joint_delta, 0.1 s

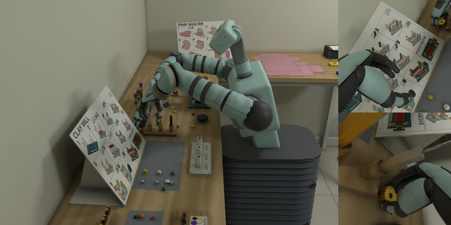R joints 107 42 -83 100 81 -61 46, 565 43 15, 21 -12 -97, 51 86 0, 24, tips 14 22 104, 20 58 105, 5 59 105. L joints 81 120 -39 114 144 -80 24, 452 360 228, 0 0 -100, -91 43 0, 40, tips 12 -13 104, 20 -66 105, 5 -66 105. Torso joints 129. Base. Camera 269 1475 783, 10 -90 -43, -100 -10 -2

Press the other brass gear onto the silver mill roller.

R525510510501540486489485t501518495i499491498m500490497 L500501500500500500500499t500500500i500500500m500500500 B500500500
